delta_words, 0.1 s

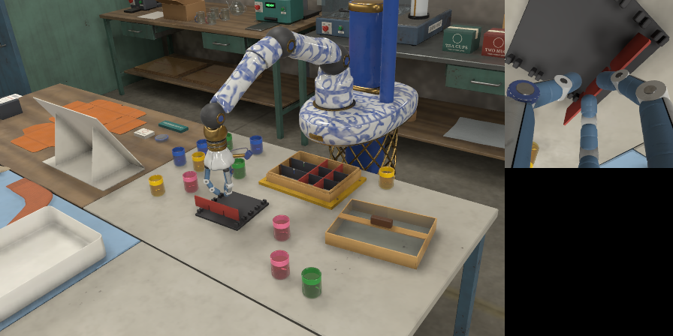R -155 804 1365, 1 100 1, -48 2 -88, 20, tips 0 -17 146, 16 9 146, -16 9 147. Base. Camera 887, -4 47 88, 100 8 0

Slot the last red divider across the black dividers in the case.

R left 26 down 4 near 13 cw 6 tipleft 1 open 1t500500500i500500500m500500500 B500500500
